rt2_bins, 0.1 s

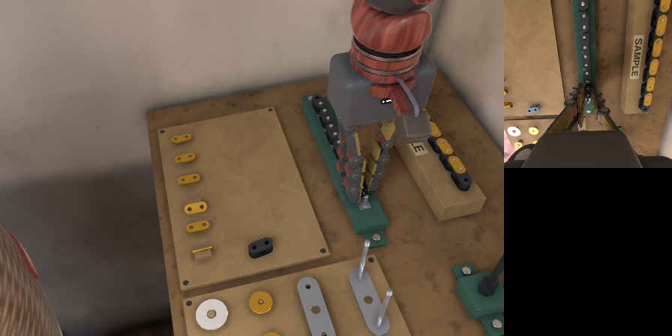R 571 -177 805, 0 0 -100, 90 -44 0, 14. Base. Camera 249 -407 1281, 37 53 -76, 78 -62 -6

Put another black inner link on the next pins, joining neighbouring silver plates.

0 128 128 128 128 128 128 199 128 128 128
